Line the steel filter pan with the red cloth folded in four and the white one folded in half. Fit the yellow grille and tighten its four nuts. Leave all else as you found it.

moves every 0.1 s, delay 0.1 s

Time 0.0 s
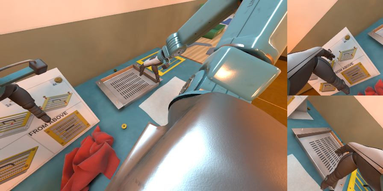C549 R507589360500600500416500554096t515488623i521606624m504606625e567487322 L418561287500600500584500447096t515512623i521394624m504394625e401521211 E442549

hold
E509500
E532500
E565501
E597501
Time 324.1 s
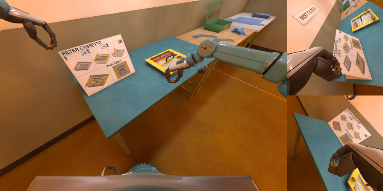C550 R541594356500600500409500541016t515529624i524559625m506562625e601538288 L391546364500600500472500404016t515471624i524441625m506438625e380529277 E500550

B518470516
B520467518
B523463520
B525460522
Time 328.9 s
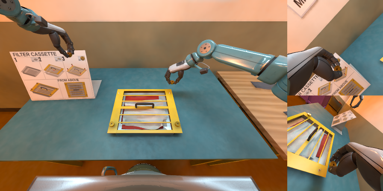C550 R541596355500600500404500528016t514529624i524558625m506562625e601540290 L411555360500600500497500400016t515471624i524441625m506438625e379533276 E500550

R501505497500490500500 L548519493500483499500e514501516
R501505498500491500500 L547520492500483500500e519500520
R501504498500491500500 L543521493500483500500e521503521
R500504498500491500500 L537524494500482500500e524506522
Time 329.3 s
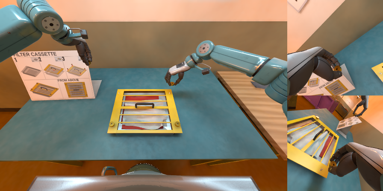C550 R541598354500600500401500514016t514529624i524558625m506562625e599543292 L432564357500600500521500402016t515471625i524441625m506438625e384534282 E500550

R500505498500491500500 L530527496500482500500e524508520
R500504499500491500500 L524529498500482500500
R500504500500492500500 L519531498500482499500
R500504500500492500500 L517533498500482499500
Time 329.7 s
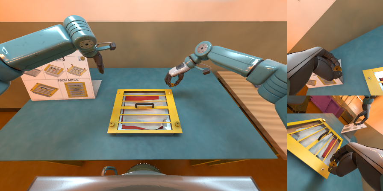C550 R541600354500600500400500501016t514529624i524558625m506562625e596544293 L444576356500600500546500411016t515471625i524441625m506438625e394538291 E500550

R500504500500492500500 L516533499500482500500
R500504500500491500500 L516533499500483500500
R500504500500491500500 L515533499500483500500
R500505500500492500500 L515532499500482500500e527515510
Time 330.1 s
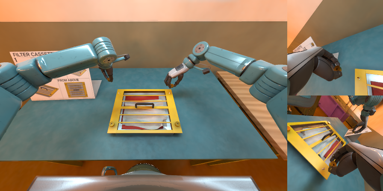C550 R542602354499600500401499488016t514529624i524558625m506562625e592546295 L451590355500600500568500426016t515471625i524441625m506438625e404545296 E500550

R500508500500493499500 L514532499500484500500e526514508
R500511500500494499500 L513532499500487500500
R500513500500495500500 L509529499500490500500
R500514500500497500500 L505524499500494500500
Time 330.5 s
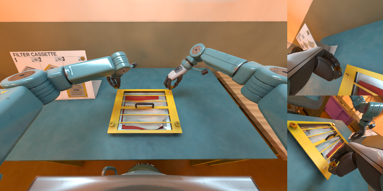C550 R542606354500600500402500478016t514529624i524558625m506562625e588548297 L456604355500600500582500443016t515471625i524441625m506438625e415552300 E500550

R500512500 L502517499500497500500
R500509500 L500511500
R500505500
hold
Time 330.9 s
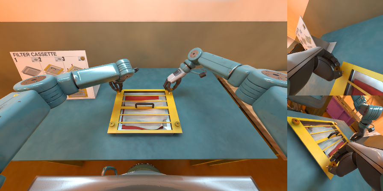C550 R542610354500600500403500476016t514529624i524558625m506562625e586551297 L457610354500600500585500447016t515471625i524441625m506438625e419557300 E500550

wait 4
R499499500
hold
L500500499
hold
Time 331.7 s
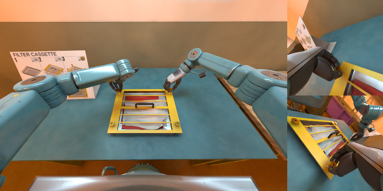C550 R541610354500600500403500476016t514529624i524558625m506562625e586551297 L457610354500600500585500447016t515471625i524441625m506438625e419557300 E500550

hold
R500501499 L500501500
R500503499t502516495i498493497m500491496 L500502500
R500505499 L500504500t503484496
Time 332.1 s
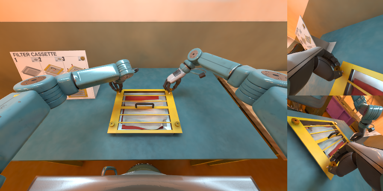C550 R541611353500600500403500476016t514529624i524558625m506562625e586551297 L457611354500600500585500447016t515471625i524441625m506438625e419557299 E500550

R500507499 L500506500
R500507499 L500506500
R500506499 L500506500
R500505499 L500507500
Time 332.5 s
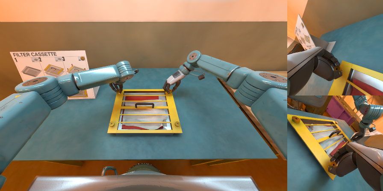C550 R541613353500600500403500476016t515529624i524558625m506562625e586552297 L457612354500600500585500447016t515471625i524441625m506438625e419558300 E500550

R500504500 L500508500
R500503501 L500509500
R499502501
hold
